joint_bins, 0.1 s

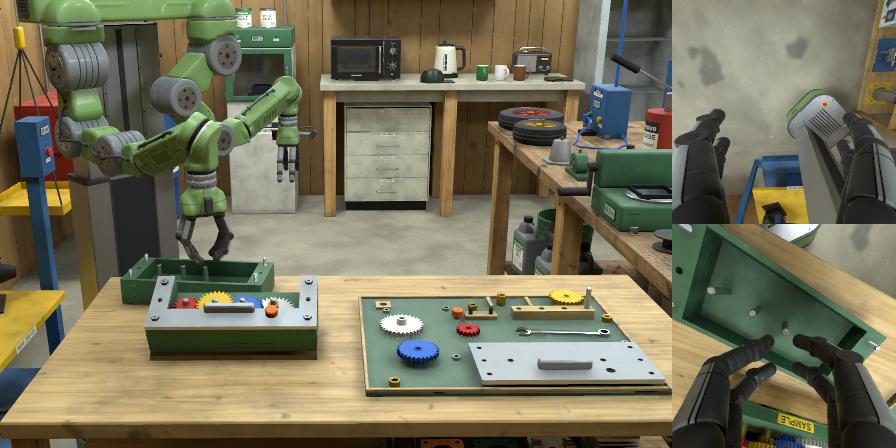R joints -2 -3 75 40 121 146 53, 539 -185 964, -1 0 -100, 35 94 0, 20, tips 19 -18 146, 18 18 146, -18 17 146, -18 -17 146. L joints 92 -54 83 86 66 -155 105, 70 468 943, 0 0 -100, 66 -76 0, 126, tips 18 74 147, 18 -74 147, -18 -74 147, -18 74 147. Torso joints 737. Base. Camera 1747 -1019 1498, -67 68 -31, 71 70 0

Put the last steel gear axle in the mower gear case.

128 129 127 127 128 128 129 40 128 128 128 128 128 128 128 128 128 128 128 128 127 129 128 127 128 128 129 255 128 128 128 128 128 128 128 128 128 128 128 128 128 132 131 128
